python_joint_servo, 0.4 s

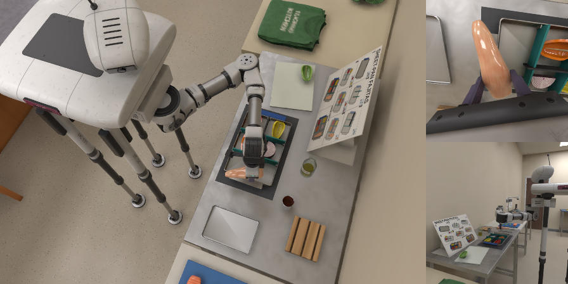R joints -59 91 82 132 83 95 87, 589 -43 96, -1 0 -100, -34 94 0, 56. Torso joints 651. Base. Camera 722 -508 1361, -23 38 -90, 93 37 -8
arm.servo_j([-1.032, 1.591, 1.431, 2.307, 1.452, 1.658, 1.512])
arm.gripper.move(0.056)
torso.move(0.651)
base.move(0.000, 0.000, 0.000)

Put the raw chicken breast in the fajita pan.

arm.servo_j([-1.142, 1.547, 1.468, 2.307, 1.515, 1.658, 1.957])
arm.gripper.move(0.051)
